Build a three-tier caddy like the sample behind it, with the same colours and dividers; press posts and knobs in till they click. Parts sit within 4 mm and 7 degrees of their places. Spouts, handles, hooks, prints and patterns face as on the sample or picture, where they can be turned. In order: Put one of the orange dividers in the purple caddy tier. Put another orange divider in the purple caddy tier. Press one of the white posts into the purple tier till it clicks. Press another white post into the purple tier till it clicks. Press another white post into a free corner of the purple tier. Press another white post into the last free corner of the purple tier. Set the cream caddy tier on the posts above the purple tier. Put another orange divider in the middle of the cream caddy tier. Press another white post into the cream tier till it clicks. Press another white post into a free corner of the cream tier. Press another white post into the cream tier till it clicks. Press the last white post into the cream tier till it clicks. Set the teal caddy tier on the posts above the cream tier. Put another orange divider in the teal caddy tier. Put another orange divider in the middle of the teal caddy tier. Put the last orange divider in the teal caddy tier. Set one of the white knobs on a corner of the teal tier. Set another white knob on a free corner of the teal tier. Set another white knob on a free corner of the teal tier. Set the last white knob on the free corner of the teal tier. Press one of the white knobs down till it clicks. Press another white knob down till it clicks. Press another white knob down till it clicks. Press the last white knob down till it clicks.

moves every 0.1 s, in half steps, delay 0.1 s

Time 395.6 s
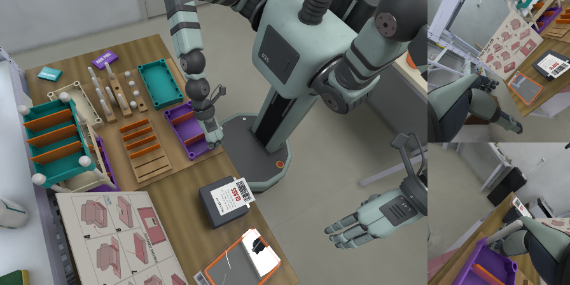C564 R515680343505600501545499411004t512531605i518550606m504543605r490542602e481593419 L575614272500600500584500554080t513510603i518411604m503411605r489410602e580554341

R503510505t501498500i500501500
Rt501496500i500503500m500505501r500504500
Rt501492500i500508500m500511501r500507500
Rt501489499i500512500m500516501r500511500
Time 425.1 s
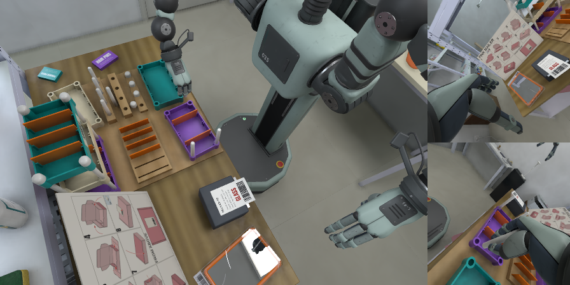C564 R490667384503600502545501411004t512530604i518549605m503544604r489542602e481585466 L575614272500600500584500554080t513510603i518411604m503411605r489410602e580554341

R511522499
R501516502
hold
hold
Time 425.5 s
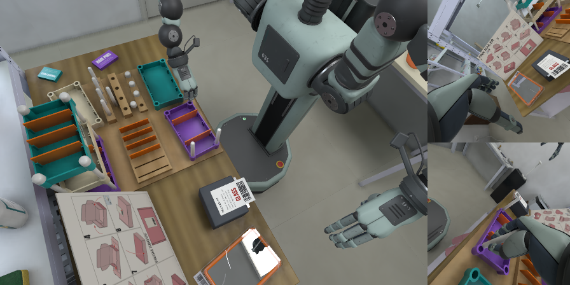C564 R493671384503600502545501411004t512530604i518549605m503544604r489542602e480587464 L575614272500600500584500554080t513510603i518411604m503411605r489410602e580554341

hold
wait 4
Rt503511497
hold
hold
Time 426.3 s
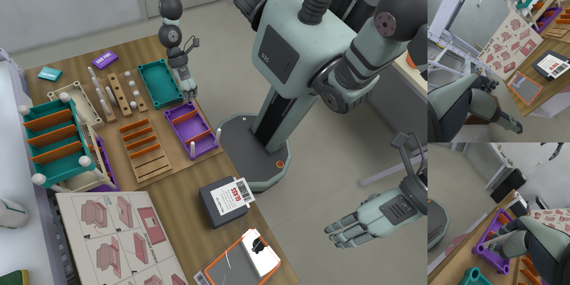C564 R493670384503600502545501411004t512530604i518549605m503544604r489542602e480587465 L575614272500600500584500554080t513510603i518411604m503411605r489410602e580554341

R499502503
R498504505
R498508508
R498508508
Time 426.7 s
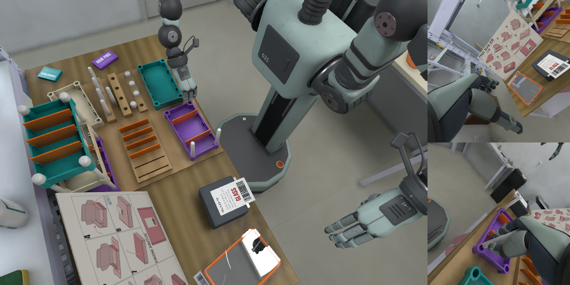C564 R492672384503600502545501411004t512530604i518549605m503544604r489542602e480587465 L575614272500600500584500554080t513510603i518411604m503411605r489410602e580554341

R499508503
R501508497
R502510495
R500510496
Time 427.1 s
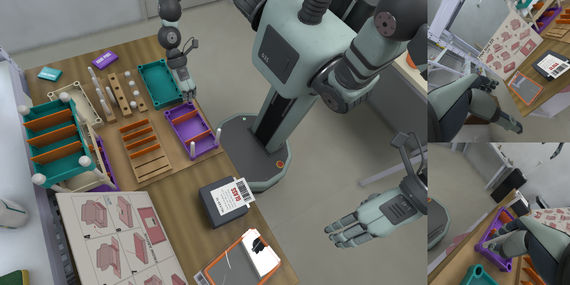C564 R492673384503600502545501411004t512530604i518549605m503544604r489542602e479588464 L575614272500600500584500554080t513510603i518411604m503411605r489410602e580554341

R500508500
R502508503
R502510503
hold
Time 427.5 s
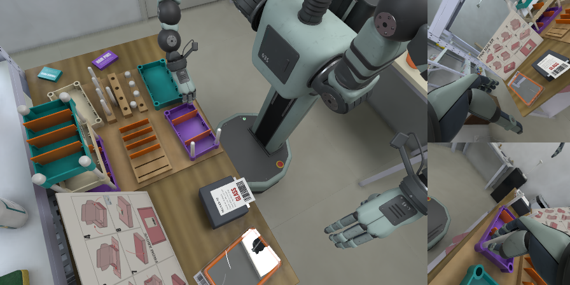C564 R492675384503600502545501411004t512530605i518549605m503544604r489542602e478589463 L575614272500600500584500554080t513510603i518411604m503411605r489410602e580554341

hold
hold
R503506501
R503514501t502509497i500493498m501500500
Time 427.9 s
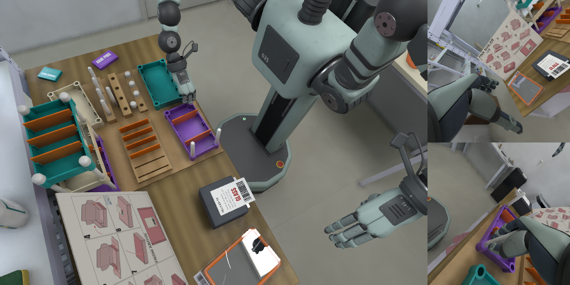C564 R492677384503600502545500411004t512530605i518549605m503544604r489542602e478589463 L575614272500600500584500554080t513510603i518411604m503411605r489410602e580554341

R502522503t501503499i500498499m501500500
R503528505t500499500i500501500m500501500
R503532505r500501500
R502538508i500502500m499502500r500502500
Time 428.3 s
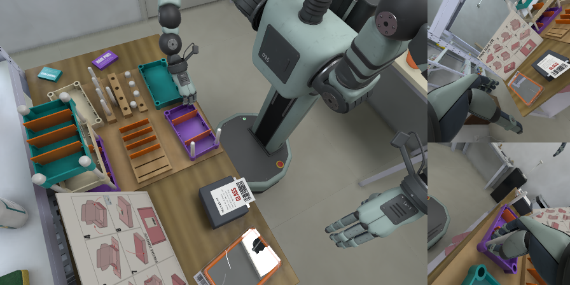C564 R492679384502600501546500411009t512525605i518549605m503545604r489542602e477591462 L576614272500600500584500554080t513510603i518411604m503411605r489410602e580554341

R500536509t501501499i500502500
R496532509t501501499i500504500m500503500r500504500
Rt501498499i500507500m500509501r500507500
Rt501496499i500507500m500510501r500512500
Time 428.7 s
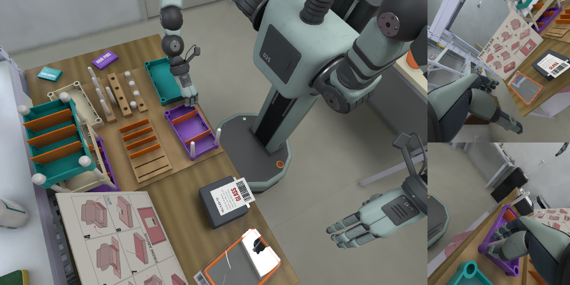C564 R493679383501600501546500411018t512522605i518554605m503551605r489548602e477591461 L576614272500600500584500554080t513510603i518411604m503411605r489410602e580554341

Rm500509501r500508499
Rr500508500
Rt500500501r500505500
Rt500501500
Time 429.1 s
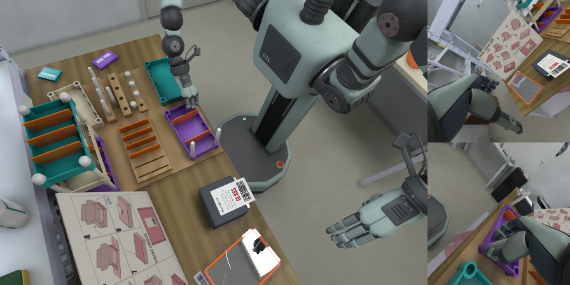C564 R493679383501600501546501411025t513520604i518558605m503558605r489557602e477591461 L576614272500600500584500554080t513510603i518411604m503411605r489410602e580554341

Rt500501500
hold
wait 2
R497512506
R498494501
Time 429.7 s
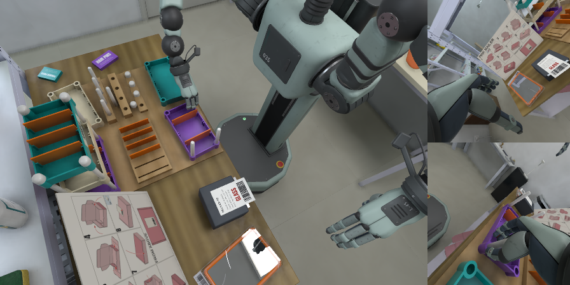C564 R493679383501600501546501411024t513521604i518558605m503558605r489558602e477590461 L576614272500600500584500554080t513510603i518411604m503411605r489410602e580554341

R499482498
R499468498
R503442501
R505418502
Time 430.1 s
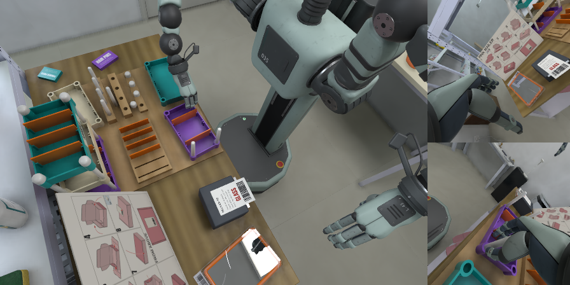C564 R492673383503600502545501411024t513521604i518558605m503558605r489558602e480587463 L575614272500600500584500554080t513510603i518411604m503411605r489410602e580554341

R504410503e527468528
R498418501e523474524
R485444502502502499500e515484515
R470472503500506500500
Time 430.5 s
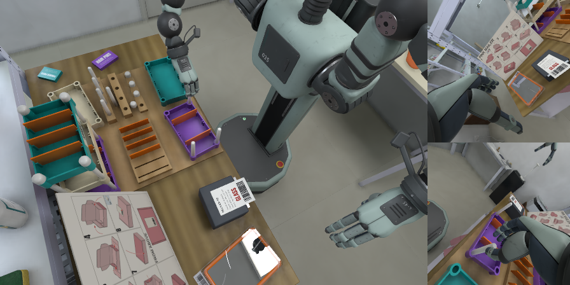C564 R492657383503600502545500411024t513521604i518558605m503558605r489558602e485581468 L575614272500600500584500554080t513510603i518411604m503411605r489410602e580553341

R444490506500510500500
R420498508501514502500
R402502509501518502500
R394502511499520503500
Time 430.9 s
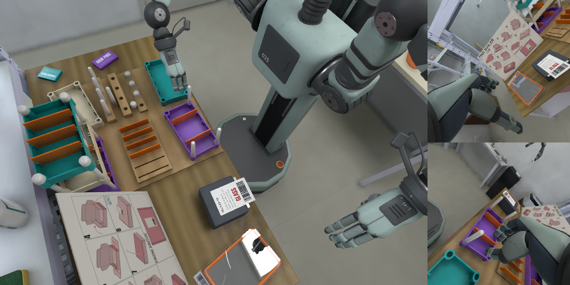C564 R479655384503600502538501407024t513521604i518558605m503558605r489558602e484582469 L575614272500600500584500554080t513510603i518411604m503411605r489410602e580554341

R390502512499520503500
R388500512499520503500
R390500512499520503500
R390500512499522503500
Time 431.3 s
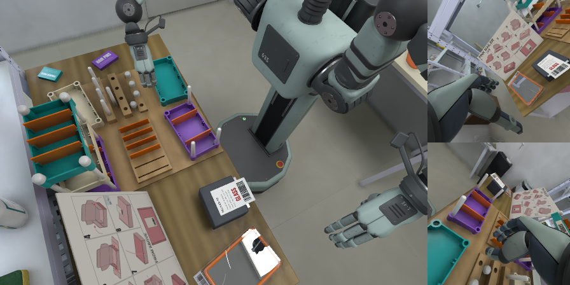C564 R455655386502600501523501403024t513521604i518558605m503558605r489558602e482585466 L575614272500600500584500554080t513510603i518411604m503411605r489410602e580554341

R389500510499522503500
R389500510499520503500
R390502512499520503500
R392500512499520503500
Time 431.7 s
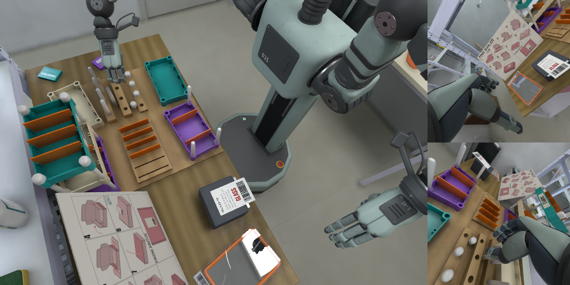C564 R431655388501600500509500400024t513521604i518558605m503558605r489558602e477589458 L575614272500600500584500554080t513510603i518411604m503411605r489410602e580554341

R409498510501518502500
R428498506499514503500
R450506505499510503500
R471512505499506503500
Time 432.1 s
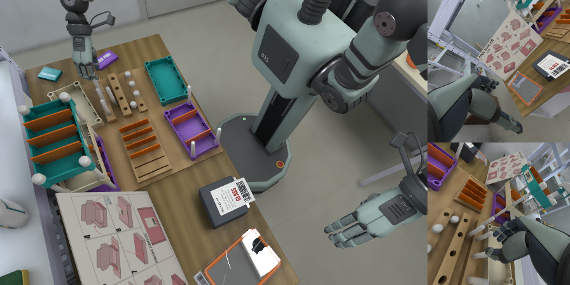C564 R413656390501600500497500400024t513521604i518558605m503558605r489558602e473596449 L575614272500600500584500554080t513510603i518411604m503411605r489410602e580554341

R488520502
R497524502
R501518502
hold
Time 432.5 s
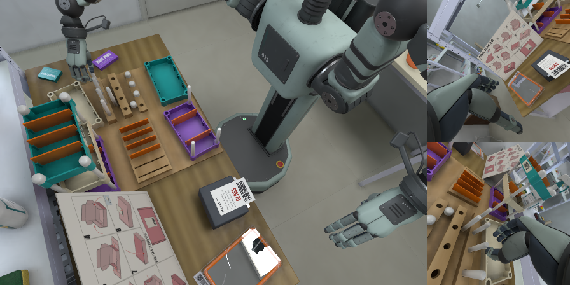C564 R410660390500600500495500400024t513521604i518558605m503558605r489558602e472599448 L575614272500600500584500554080t513510603i518411604m503411605r489410602e580554341

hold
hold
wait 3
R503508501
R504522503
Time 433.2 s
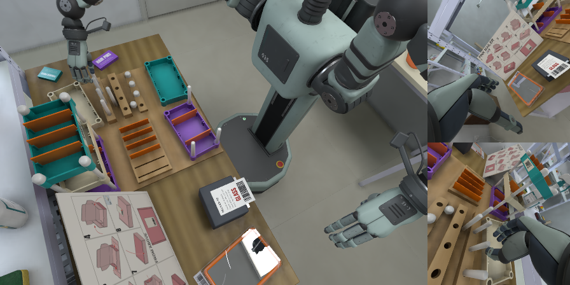C564 R410661390500600500495500400024t513521604i518558605m503558605r489558602e472600448 L575614272500600500584500554080t513510603i518411604m503411605r489410602e580554341

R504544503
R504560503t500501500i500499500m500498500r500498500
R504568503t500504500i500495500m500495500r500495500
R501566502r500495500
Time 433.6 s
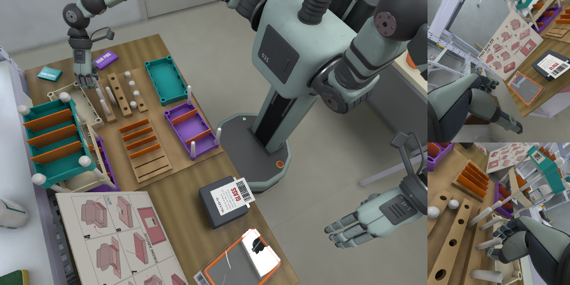C564 R410673391500600500495500400022t513522604i518557605m503556605r489556602e470605448 L575614272500600500584500554080t513510603i518411604m503411605r489410602e580554341

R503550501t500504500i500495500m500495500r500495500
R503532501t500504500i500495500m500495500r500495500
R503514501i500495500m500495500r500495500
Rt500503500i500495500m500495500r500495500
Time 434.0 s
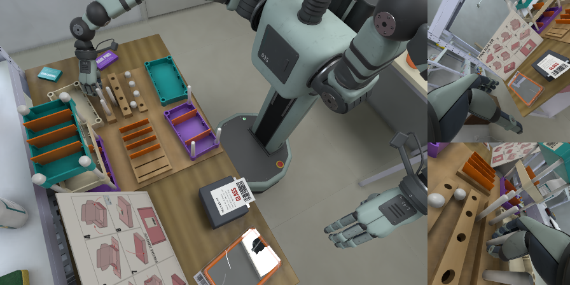C564 R410681391500600500495500400011t513526604i518550605m503550605r489550602e469610448 L575614272500600500584500554080t513510603i518411604m503411605r489410602e580554341

Rt500504500i500495500m500495500r500495500
R503496501t500499500i500499500m500494500r500495500
R503486501t500501500i500498500m500499500r500494500
R501470502t500506498i499496498m501500499
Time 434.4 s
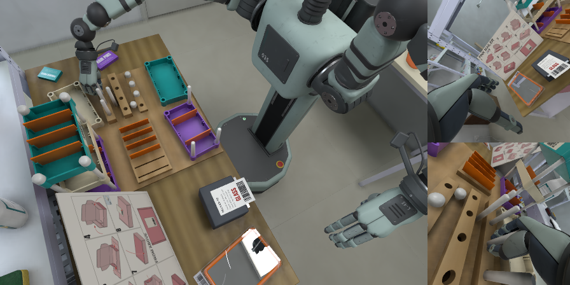C564 R410680390500600500495500400007t513526605i518549606m503544606r489544602e469609448 L575614272500600500584500554080t513510603i518411604m503411605r489410602e580554341

R503442501t501511497i499493498m501500499
R509418500t501512496i499493497m500498498
R524404493m500498499
R540402489i500491497m500497499r500499500e521438518
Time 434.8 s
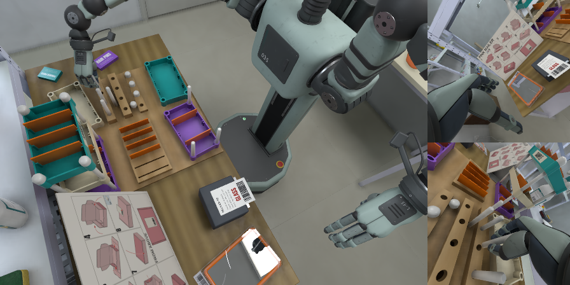C564 R412665390500600500495500400005t512529604i518548606m503544604r489541602e472600450 L575614272500600500584500554080t513510603i518411604m503411605r489410602e580554341

R563418481502500499500t502510497e525444527
R584442474501500497500t502509497m500498499e525450532
R600470469t502510497e523460537
R606492468501500497500
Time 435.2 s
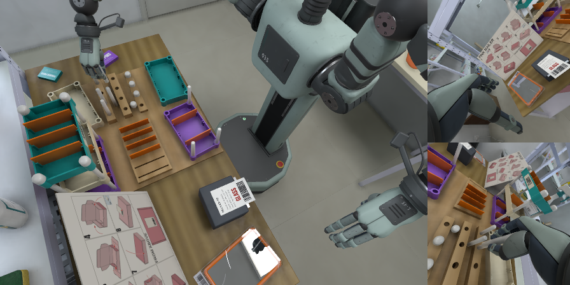C564 R431652384501600500495500400004t512529604i519548606m503543604r489540602e477588457 L575614272500600500584500554080t513510603i518411604m503411605r489410602e580554341

R609506469501500497500
R609512469500500496500
R609512466
R608514467
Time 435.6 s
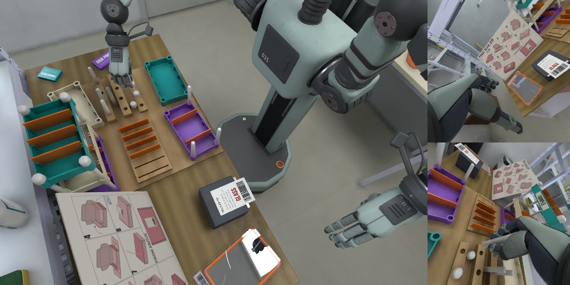C564 R453655377502600501495501400004t512529604i519548606m503543604r489540602e480585462 L575614272500600500584500554080t513510603i518411604m503411605r489410602e580554341

R602520470499500498500
R593530473501500497500
R569548480501500497500e487516480
R543562487
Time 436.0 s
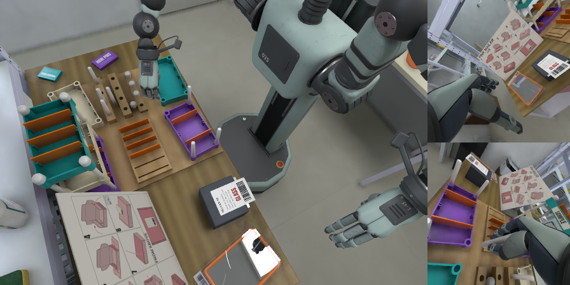C564 R469661372503600501495501400004t512529604i519548606m503543604r489540602e480585460 L575614272500600500584500554080t513510603i518411604m503411605r489410602e580554341

R521554497
R507538501
R504518503
R501504502
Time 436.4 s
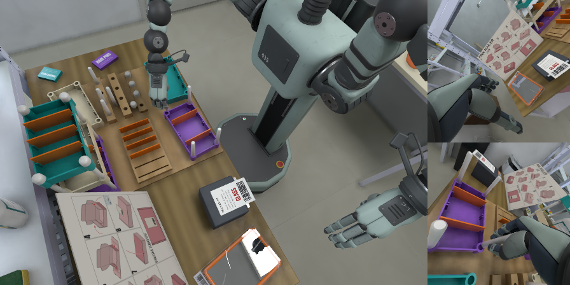C564 R472670371504600501495501400004t512529604i519548606m503543604r489540602e477589458 L575614272500600500584500554080t513510603i518411604m503411605r489410602e580554341

Rt503511497i498491496m500500501
hold
hold
hold
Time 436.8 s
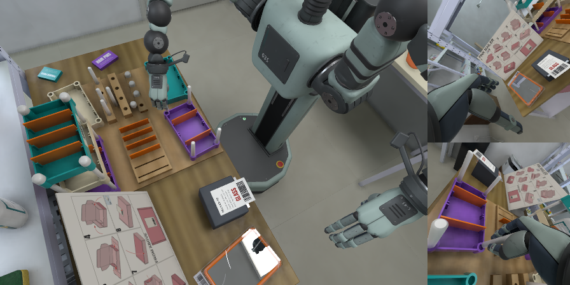C564 R472670371504600501495501400004t513529604i517548606m503544605r489540602e477589458 L575614272500600500584500554080t513510603i518411604m503411605r489410602e580554341

hold
R502502503499500503500
R504506503501500506500
R505508504500500509500
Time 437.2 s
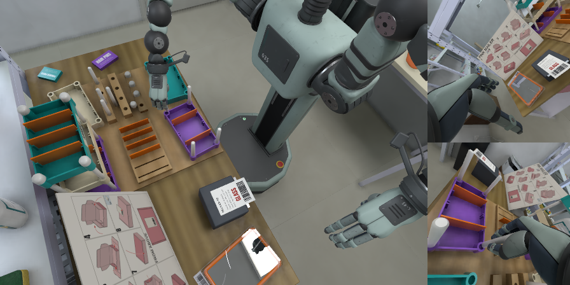C564 R472671372501600501495501400004t513529604i517548606m503544605r489540602e477589458 L575614272500600500584500554080t513510603i518411604m503411605r489410602e580554341

R502508503500500509500
R500510500
R499510498501500502500
R498510497
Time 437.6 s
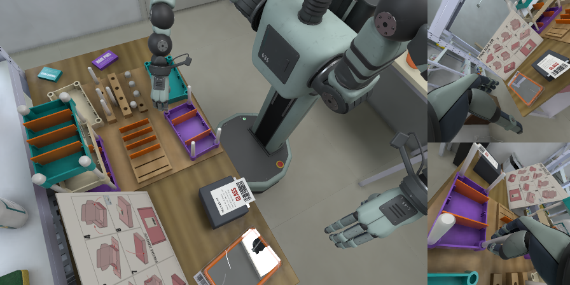C564 R471673371498600501495501400004t513529604i517548606m503544605r489540602e477589456 L575614272500600500584500554080t513510603i518411604m503411605r489410602e580554341

R500508500
R501508502t501510497m500499499
R502508503
R501506502
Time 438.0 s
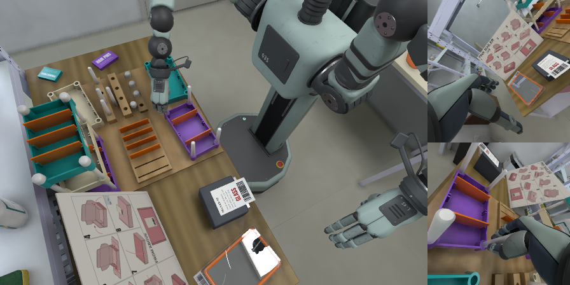C564 R471675371498600501495501400004t513529604i517548605m503543605r489540602e477590456 L575614272500600500584500554080t513510603i518411604m503411605r489410602e580554341

hold
hold
hold
R501506502
R501516502t501508498i500493498
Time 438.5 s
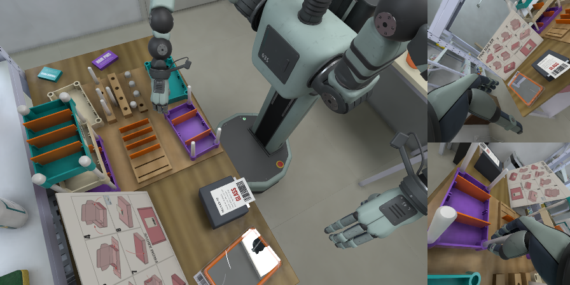C564 R471676371498600501495501400004t513529604i517548605m503543605r489540602e476590455 L575614272500600500584500554080t513510603i518411604m503411605r489410602e580554341

R502524503t500503499i500498499
R503528505t500499500i500501500m500501500
R503530505r500501500
R502534508i500502500m500502500r500502500
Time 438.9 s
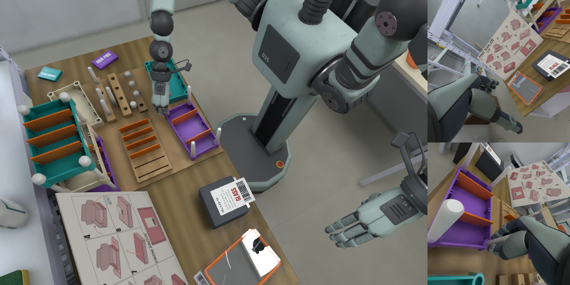C564 R472679371497600500495500400007t512526605i517548605m503543604r489540602e475592454 L576614272500600500584500554080t513510603i518411604m503411605r489410602e580554341

R501534511t501501499i500502500m500502500
Rt501499499i500504500m500504500r500504500
Rt501496499i500507500m500509500r500507500
Rt501494500i500507500m500512501r500510500
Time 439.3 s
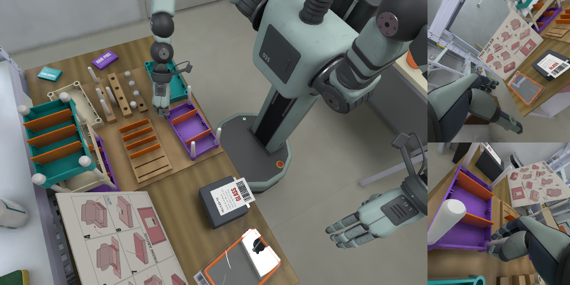C564 R472679370497600501495500400015t512523604i517553605m503548604r489545602e475592454 L576614272500600500584500554080t513510603i518411604m503411605r489410602e580554341

Rt501494500r500513500
R502530515t500498500r500510500
Rt500501500
Rt500503500
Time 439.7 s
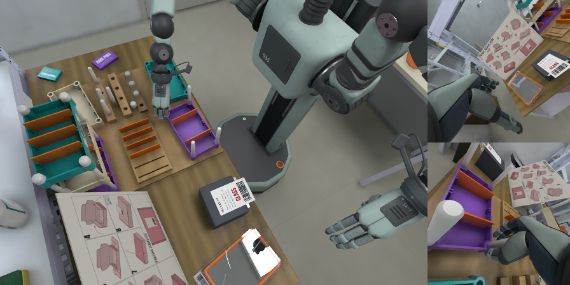C564 R472679370497600501495501400026t513518604i518557605m503557605r489557602e475592453 L576614272500600500584500554080t513510603i518411604m503411605r489410602e580554341

hold
hold
hold
R502512508
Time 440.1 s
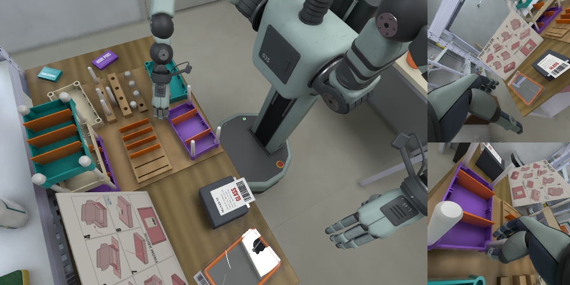C564 R472679370497600501495501400024t513521604i518558605m503558605r489558602e475592453 L576614272500600500584500554080t513510603i518411604m503411605r489410602e580554341

R503494501
R502482499
R501468502
R501440502
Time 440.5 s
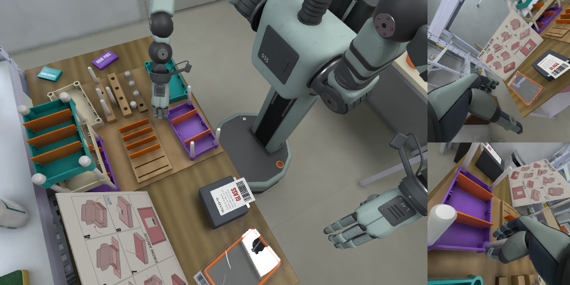C564 R471676370498600502495502400024t513521604i518558605m503558605r489558602e476590454 L575614272500600500584500554080t513510603i518411604m503411605r489410602e580554341

R503416501e521466521
R502406499e524462523
R497410499t500498500i500502500m500502500r500502500e526464518
R487430501500502500500t500494500i500506500m500506500r500506500e519474510
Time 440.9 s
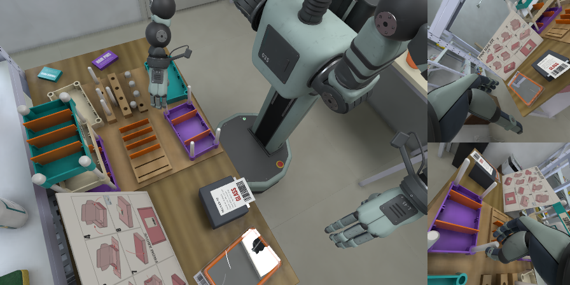C564 R471658370498600501495501400025t513521604i518558605m503558605r489558602e482582458 L575614272500600500584500554080t513510603i518411604m503411605r489410602e580554341

R476456502500506500500t500491500i500509500m500509500r500509500
R461482504500512500500t500489500i500511500m500511500r500511500
R445496504500520500500t500489500i500511500m500511500r500511500
R422506505500528500500t500488500i500511500m500511500r500511500
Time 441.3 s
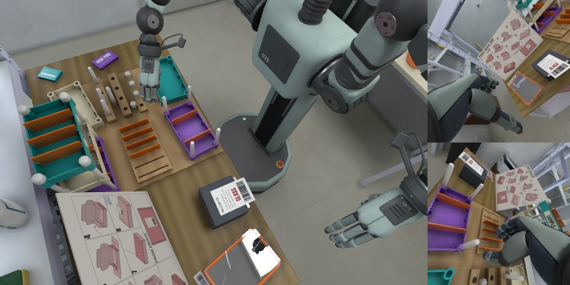C564 R463652370498600501486501401047t513510604i518570605m503570605r489570602e483581459 L575614272500600500584500554080t513510603i518411604m503411605r489410602e580554341

R403510504500532500500t500488500i500511500m500511500r500511500
R393510505500534500500t500488500i500511500m500511500r500511500
R391510506498536501500t500489499i500511499m500511500r500512500
R389510507498538501500t500491499i500509499m500510500r500508500
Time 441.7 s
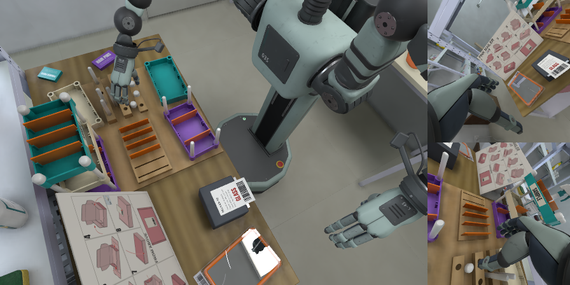C564 R442654371499600501462501407076t513495604i518584605m503583606r489584603e480584454 L575614272500600500584500554080t513510603i518411604m503411605r489410602e580554341

R388510505498538501500r500506499
R388510505501536502500
R390510504501536502500
R396510506498536501500r500501500
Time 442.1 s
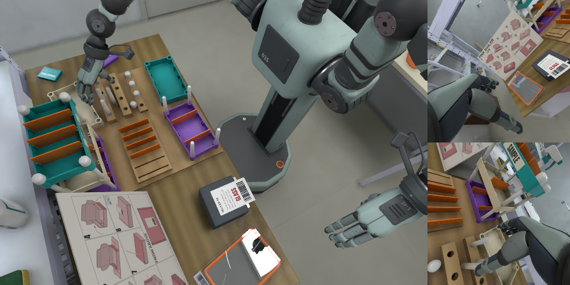C564 R415657372500600501436501423081t513490603i518588605m503590606r489590602e477589443 L575614272500600500584500554080t513510603i518411604m503411605r489410602e580554341

R404510505498536501500
R425512505499536503500
R445516504499532503500
R451530502499520503500
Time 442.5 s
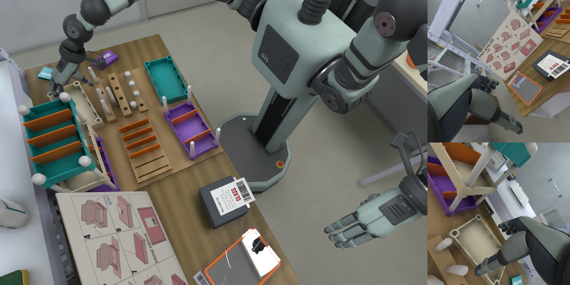C564 R400661372500600500420500440081t513490603i518588605m503590606r489590602e475598431 L575614272500600500584500554080t513510603i518411604m503411605r489410602e580554341

R451546502500508500500
R461566504500502500500
R474576503
R489562504
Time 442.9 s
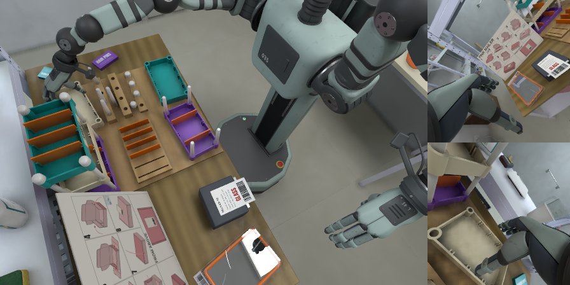C564 R392675372501600500419501442081t513490603i518588605m503590606r489590602e473613422 L575614272500600500584500554080t513510603i518411604m503411605r489410602e580554341

R499538503
R504516503
hold
hold
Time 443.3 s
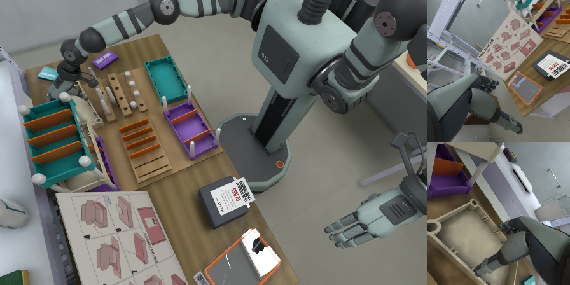C564 R392679372500600500419500442081t513490603i518588605m503590606r489590602e473617421 L575614272500600500584500554080t513510603i518411604m503411605r489410602e580554341

hold
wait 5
R505498504
hold
hold
